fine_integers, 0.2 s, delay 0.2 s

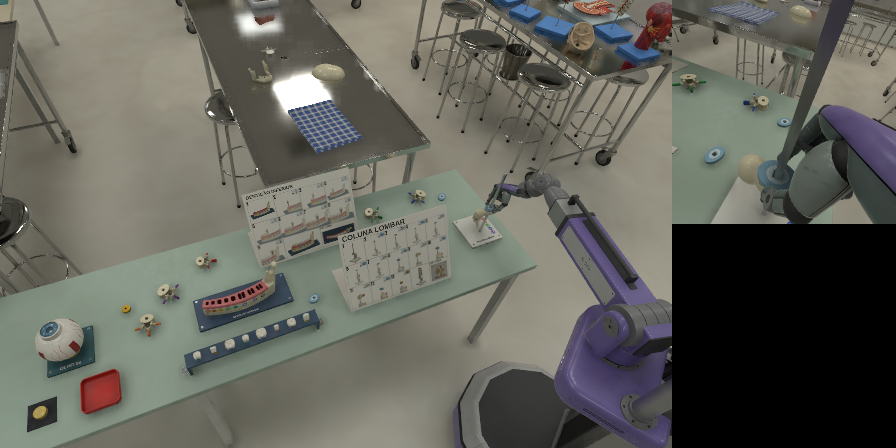R 575 -354 170, 21 37 -90, 85 -52 -2, 13, tips 15 21 123, 15 64 122, 7 33 74, -8 30 67, -17 31 60. Base. Camera 419 947 1390, 36 -53 -76, -81 -59 3
57480,-35355,17002,-24965,-13921,-5457,1271,1548,2062,12256,1549,6401,12247,668,3264,7357,-795,2974,6656,-1746,3084,5957,0,0,0

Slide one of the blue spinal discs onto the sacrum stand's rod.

57483,-35283,16749,-24994,-13925,-5428,1543,1567,1948,12260,1536,6629,12264,668,3364,7557,-798,2975,6783,-1749,3087,6078,-2,-26,3
